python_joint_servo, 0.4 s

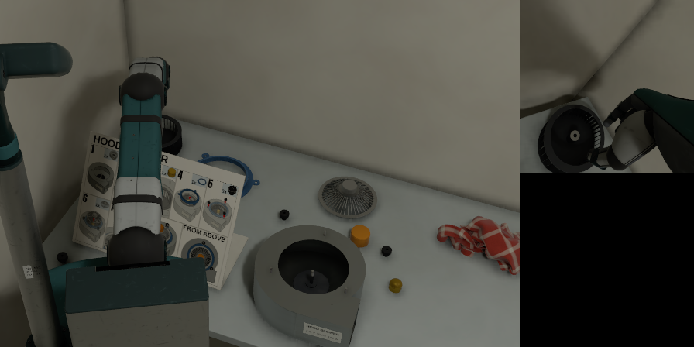R joints 6 60 64 20 0, 798 -62 172, -1 0 -100, 99 -10 -1, 26, tips 15 19 125, 15 75 126, 6 44 74. Torso joints 727. Base. Camera -961 -40 1569, 72 -13 -68, -15 -99 4
arm.servo_j([0.104, 1.049, 1.111, 0.346, 0.000])
arm.gripper.move(0.026)
arm.move_thumb(0.015, 0.019, 0.125)
arm.move_index(0.015, 0.075, 0.126)
arm.move_middle(0.006, 0.044, 0.074)
torso.move(0.727)
base.move(0.000, 0.000, 0.000)

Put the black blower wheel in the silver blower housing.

arm.servo_j([0.103, 1.256, 0.827, 0.412, 0.001])
